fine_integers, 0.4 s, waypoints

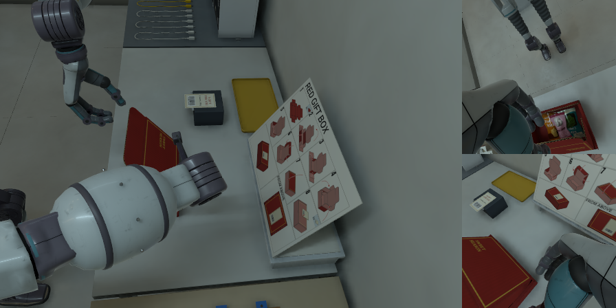R 752 -212 199, -60 24 -76, 78 39 -49, 59, tips 21 18 153, 29 97 154, 6 98 155. L 590 -2 300, 68 -1 -73, 71 28 65, 32, tips 21 -31 153, 30 -84 154, 6 -84 155. Base. Camera 768 -699 953, 14 62 -77, 99 -13 8
75162,-21169,19937,-14197,-19950,2186,5909,2094,1797,15342,2943,9742,15440,620,9751,15462,58993,-180,30006,14959,19758,5729,3245,2127,-3125,15294,3006,-8389,15429,634,-8430,15486,0,0,0

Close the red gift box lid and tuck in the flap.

78304,-15382,16547,-16766,-15217,2833,5906,2105,1770,15342,2939,9761,15442,625,9673,15457,59272,-4312,29695,16289,15991,8672,3246,2133,-3073,15293,2957,-8319,15466,636,-8427,15440,14,3,0
